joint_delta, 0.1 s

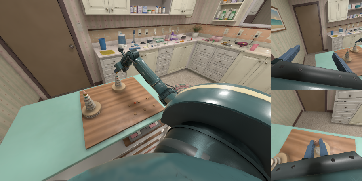R joints 40 38 -9 90 -135 76 -2, 631 -370 1045, 73 13 -67, 18 -98 0, 17. L joints -3 58 69 136 -84 72 -14, 338 367 1315, 93 -35 -7, -35 -86 -38, 110. Torso joints 424. Base. Head -43 40. Camera 91 -58 1362, 56 -52 -64, -68 -73 0

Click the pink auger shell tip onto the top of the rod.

R494499500498499492498497 L500500499500500499500500 B500500500
